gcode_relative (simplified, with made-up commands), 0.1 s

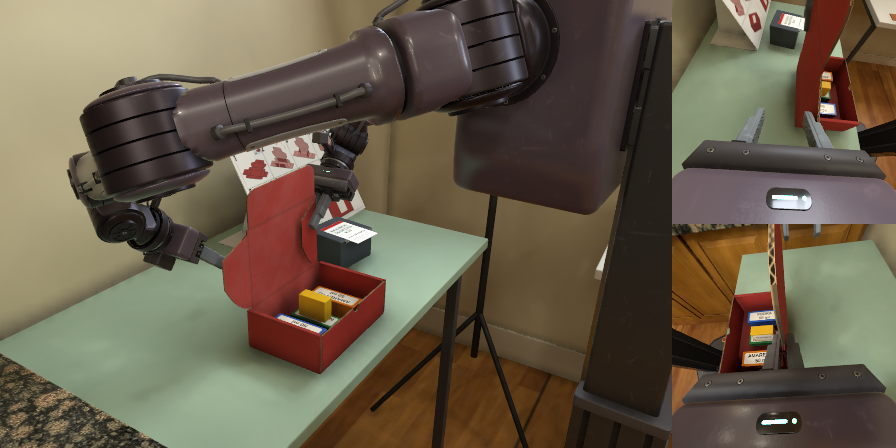R 511 -94 179, -9 76 -64, 99 10 -3, 7. L 539 160 190, 5 -77 -64, -100 -9 3, 56. Base. Camera -161 763 632, 53 -75 -39, -81 -58 1

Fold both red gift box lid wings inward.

T1 G91 G1 X0.0 Y0.0 Z0.0 A0.0 B0.0 C0.0 S0.4
T2 G91 G1 X-0.3 Y-2.5 Z-3.2
